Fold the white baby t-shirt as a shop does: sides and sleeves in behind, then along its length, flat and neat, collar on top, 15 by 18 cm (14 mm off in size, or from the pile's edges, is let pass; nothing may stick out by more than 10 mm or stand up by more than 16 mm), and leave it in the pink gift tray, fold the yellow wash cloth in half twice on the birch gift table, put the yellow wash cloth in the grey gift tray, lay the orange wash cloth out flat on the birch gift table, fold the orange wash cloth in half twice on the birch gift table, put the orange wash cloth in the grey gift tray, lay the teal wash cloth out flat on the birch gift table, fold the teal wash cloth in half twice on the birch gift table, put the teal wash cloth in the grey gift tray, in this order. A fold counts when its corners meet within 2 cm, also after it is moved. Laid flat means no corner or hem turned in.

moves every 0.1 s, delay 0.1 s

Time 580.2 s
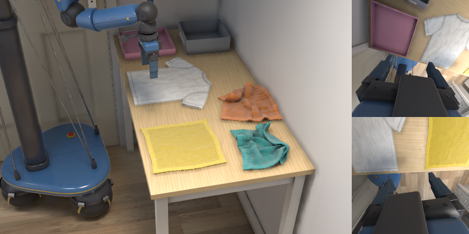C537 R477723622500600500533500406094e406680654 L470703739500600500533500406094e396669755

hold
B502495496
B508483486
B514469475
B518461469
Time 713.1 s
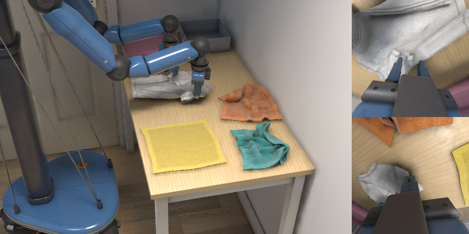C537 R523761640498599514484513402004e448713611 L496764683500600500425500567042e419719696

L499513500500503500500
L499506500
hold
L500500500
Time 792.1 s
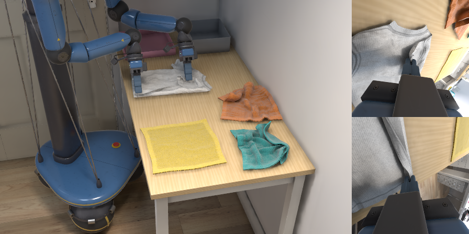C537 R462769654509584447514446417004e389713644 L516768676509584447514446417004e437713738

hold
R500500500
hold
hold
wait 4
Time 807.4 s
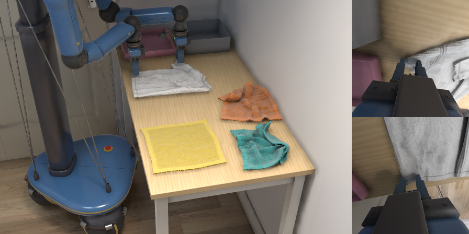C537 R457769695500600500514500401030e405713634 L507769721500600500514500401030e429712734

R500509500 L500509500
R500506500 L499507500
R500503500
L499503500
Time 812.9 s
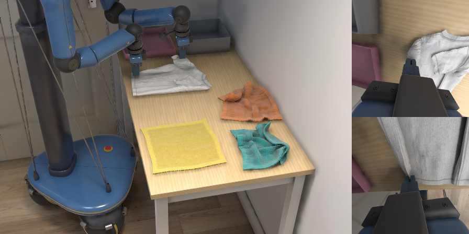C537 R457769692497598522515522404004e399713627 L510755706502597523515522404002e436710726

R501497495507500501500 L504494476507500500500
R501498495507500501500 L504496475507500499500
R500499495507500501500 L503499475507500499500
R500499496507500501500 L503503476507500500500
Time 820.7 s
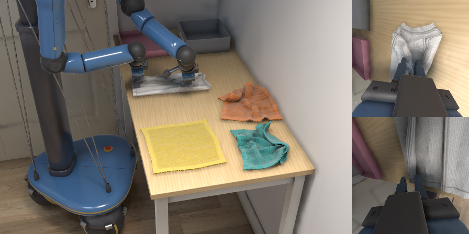C537 R459766683492583555512556418024e388712624 L515764672505582557516556418024e459686691

R501482487492501495500 L503482492489500502500
R500482489490502494500 L504482496487499502500
R499483492490502493500 L505483499487499501500
R498487495492501494500 L504487500490500501500
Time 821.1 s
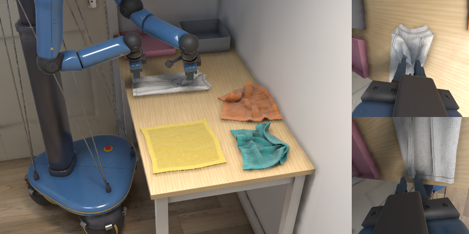C537 R459758677500589545514545412024e385712623 L516756669503590544515543411024e457691695

R499490496494501496500 L503491500493500501500
L503496500496500500500
R500499499 L501499500499500500500
hold
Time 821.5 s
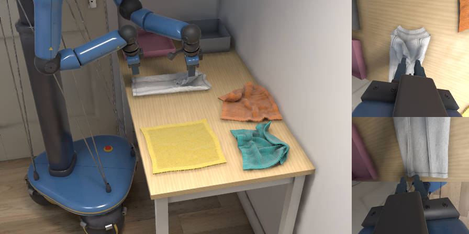C537 R458755676505592539515538409024e383711621 L518753669502594535515534407024e456694700

hold
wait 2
R500500501
R499500501
hold
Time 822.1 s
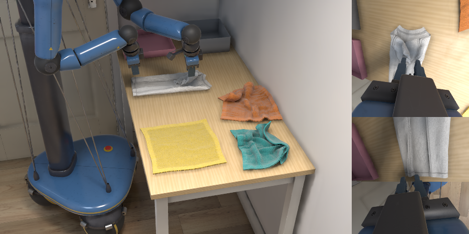C537 R458755676505592539515538409024e383711621 L518753669502594535515534407024e456694700

hold
hold
R499500505499499500500 L499500507
R498501511 L497501514500500501500
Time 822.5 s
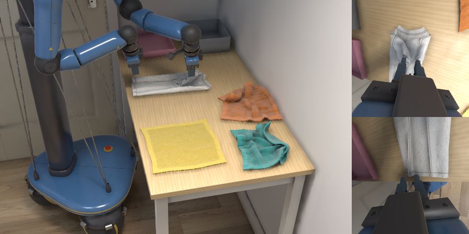C537 R458755677504592538516537409024e384711621 L517753670502594535515535407024e455694700

R496503517499500501500 L495503520
R495505520499500501500 L494504524499500501500
R495507521498500501500 L493506527
R496509520498500501500 L492509526500499502500
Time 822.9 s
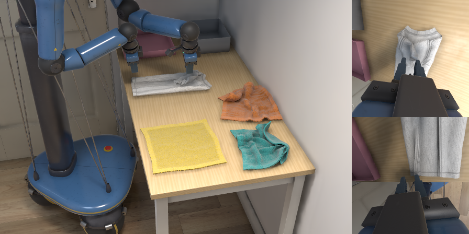C537 R457757684503593537515536408024e387712620 L515755678500594534514534407024e452698705

R497512517499500501500 L493512523
R497514513499500501500 L494514520
R498517509 L494517515
R499518507 L495520511
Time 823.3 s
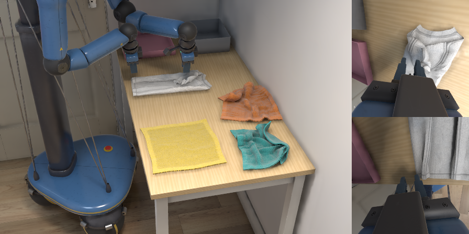C537 R455762691502594534515534407024e391713621 L513760688499594534515534407024e448703712

R500515504 L496518508
R500511502 L498513504
R500506498 L500508499
R501502495 L501503494
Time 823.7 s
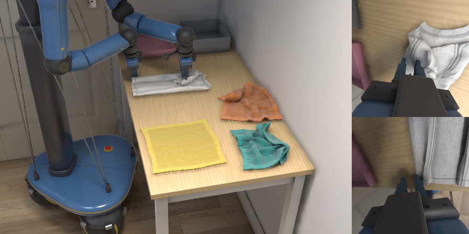C537 R455769693502594535515534407024e392713622 L511768691498594535515534407024e446704714

R501500491 L503499489
R502500489 L505499486
R502500487 L506500484
R502500486 L506500483
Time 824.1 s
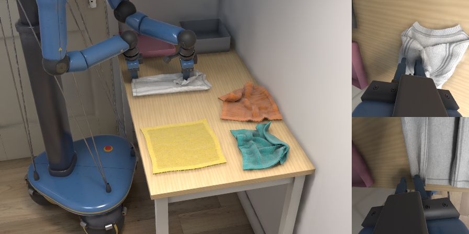C537 R456769689502594535515534407024e390712621 L513768686499594535515535407024e448702712

R502500485 L506499483
R502500485 L507499483
R502500485 L507500482
R502500485 L507500482
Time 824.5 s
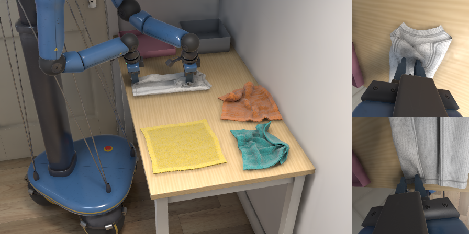C537 R457769682502594535515534407024e387712621 L516768678499594535515535407024e453698706

R502499486 L508499483
R502497488 L508498483
R501493490 L507496483
R501489492 L507494485
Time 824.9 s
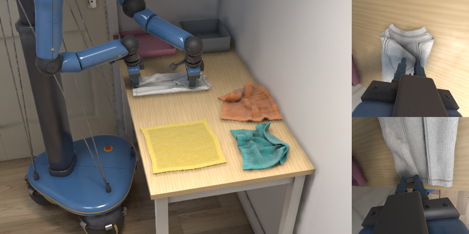C537 R458768676502594535515534407024e385712621 L519768671498594535515535407024e459691699

R500486493499500499500 L505490490498500500500
R500486495 L503487495497500499500
R500486496499500499500 L502485499497500498500
R500486497499500498500 L501483501496501498500
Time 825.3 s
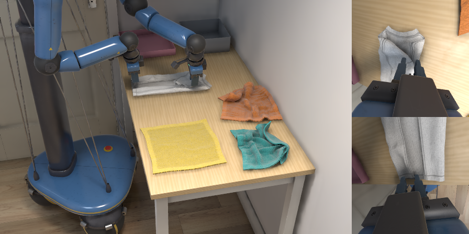C537 R458762673503594534515533407024e383711621 L521763667500595532515532406024e461688696

R499487498 L500483502496501498500
R499487499499501499500 L499484503496500498500
R500489499 L499486503497500499500
R500493500499500499500 L500490502498500499500
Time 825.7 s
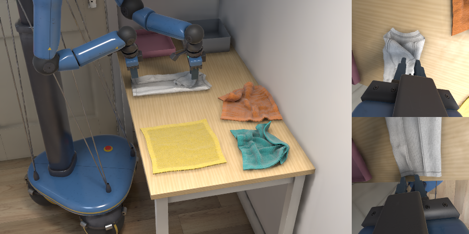C537 R458756672505594533515532406024e382711621 L521756668503597526515525404024e457693701

R501496500 L500495501
hold
R500500500
hold
R500500499500500500506 L500499500500501500506
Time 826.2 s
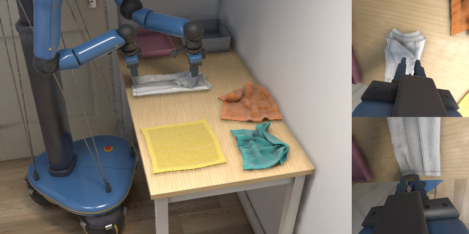C537 R458755672506595532516531406024e382711620 L521754668503597525515524404024e456695702

R503499495500498500500 L501499502500502500500
R506498491499496500500 L502499504499504501500
R509497486498495499500 L503498505498508501500
R512497481498493498500 L504497507497510501500
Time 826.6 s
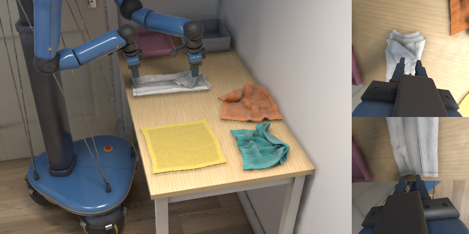C537 R459755670505595532518530407030e383711622 L521753669504597524512524404030e456695703

R515496478497492498500 L504497508497512501500
R517496476497491497500 L504496509496513501500
R518496476497491497500 L505496509496513501500
R519495477497491498500 L506497509497513502500
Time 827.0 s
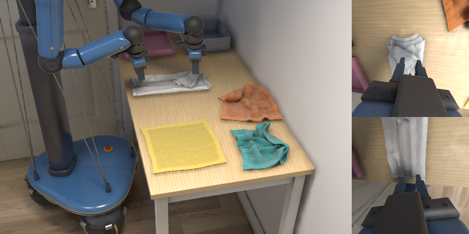C537 R465753661505596529531526408030e386712626 L523752672506598518494519402030e454698707

R520495479496490498500 L506497508497513502500
R520496480496490497500 L506497508496513501500
R519497482497491497500 L505497507496513501500
R519496484497491498500 L505496506497513501500
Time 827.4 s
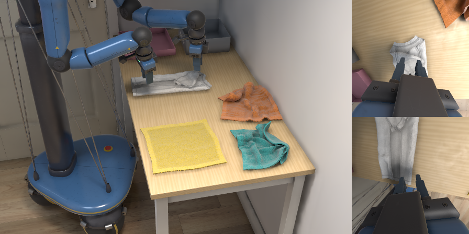C537 R474751651504597525545521413030e394713628 L526751676507599512474513404030e454699711

R520496487497491498500 L506497505497514502500
R520496490497491497500 L507497505497514502500
R519497493497491497500 L507497504496513501500
R519497496497491497500 L507497503496513501500
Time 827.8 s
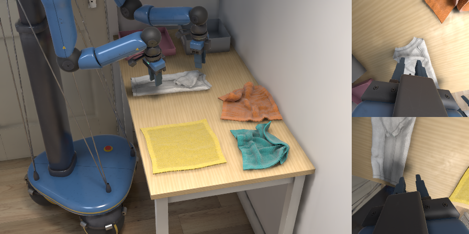C537 R482750645504597522557516419030e403713629 L529749678506600505454507411030e455699713

R519497499497490498500 L507498502498513501500
R519497502497490499500 L507497501500513501500
R519497503497490499500 L507498501500514501500
R520497504497490499500 L507498502500514500500
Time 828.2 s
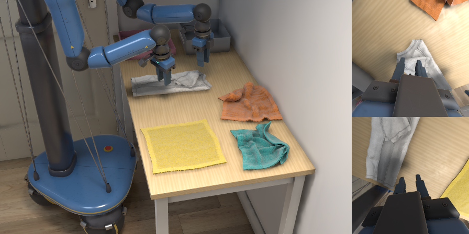C537 R492748644504598518570510430030e414713630 L532748679504600501435504424030e459697714

R521497504497491500500 L507497502500514500500
R521497504497491500500 L507497502501514501500
R522498504497490499500 L507498501501513501500
R523498504498490499500 L507498501500513500500
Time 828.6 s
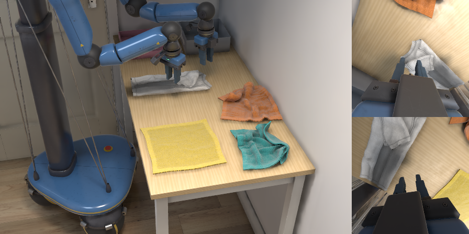C537 R501747646502599514580507440030e425710631 L535747680504600501420503440030e462695713

R524497504498491500500 L507498501500514500500
R525497504497490500500 L507497502500514501500
R525498505497490499500 L508498502500514501500
R525498505497490499500 L508498502500514500500
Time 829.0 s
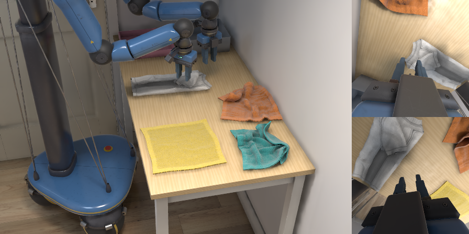C537 R511747648500599511587505451030e433707633 L538746680503600500411502455030e464694713

R526498505498490499500 L507498501500513500500
R527498506498491499500 L507498500501513501500
R528498506497491499500 L507498501501514501500
R528498505497490500500 L508498501500514500500
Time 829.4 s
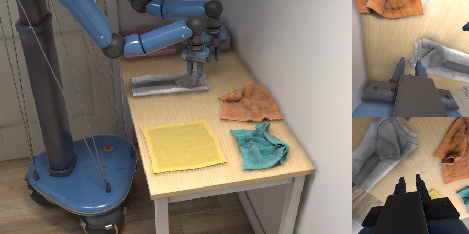C537 R524746650500600506594502466030e448700636 L542746681502600500403501477030e468690712

R529498506497490500500 L508499501500514500500
R529498506497491499500 L507499501500514501500
R527498506498491499500 L507498501500512501500
R524498505498492499500 L506498500500511500500
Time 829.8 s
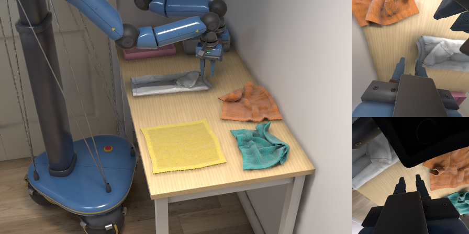C537 R535745652499600502598501479030e457694638 L545745681501600500400501496030e471688712

R519498504498494499500 L505498500500509500500
R514499503499496499500 L503499500500506500500
L501500500500503500500
R501500500500499500500
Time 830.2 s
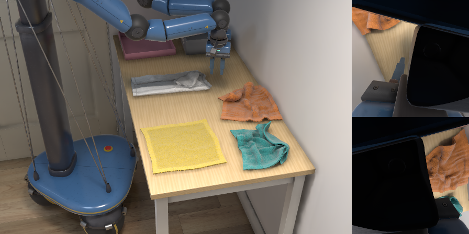C537 R544745654500600500599500489030e465686640 L547745681500600500400500510030e473685712

R500499500 L500499500
hold
hold
hold
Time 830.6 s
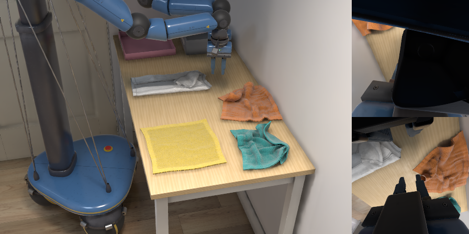C537 R545745654500600500599500490030e466685640 L548745681500600500401500511030e473685711

B498498503
B494491513
B487480527
B482470538
B478463546
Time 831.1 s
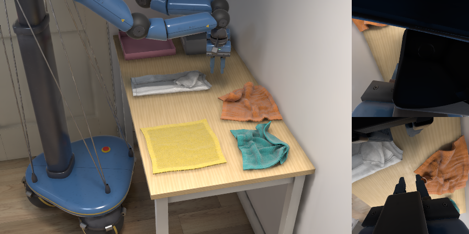C537 R543746659499600499600501495030e463685639 L544746686500600499400500505030e466685711

B476460549
B477461549
B480467543
B485475534
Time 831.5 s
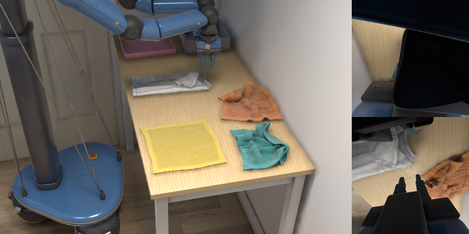C537 R533745663500600500600500508030e459685636 L531744690501600500400501492030e453685707

B491484521
B497494508
hold
hold
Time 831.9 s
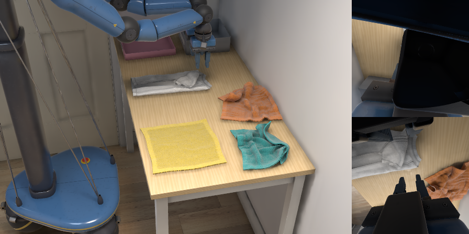C537 R529745666500600500599500515030e457685634 L525745693501600500401501485030e446685704

hold
hold
hold
hold
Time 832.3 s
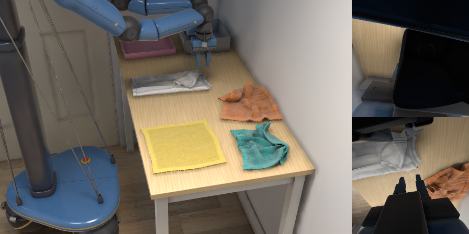C537 R530745667500600500599500515030e457685634 L526745694500600500401500485030e446685705

hold
hold
hold
R500502500 L500502500
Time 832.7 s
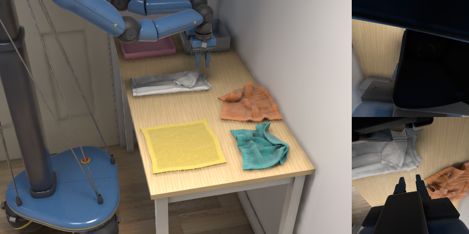C537 R530745667500600500599500515030e457685634 L526745694500600500401500485030e446685704

R499509500e500509500 L499509500e500509500
R500517500e500518500 L499517500e500518500
R500523500e500522500 L500523500e500522500
R501524500e500521500 L501524500e500521500
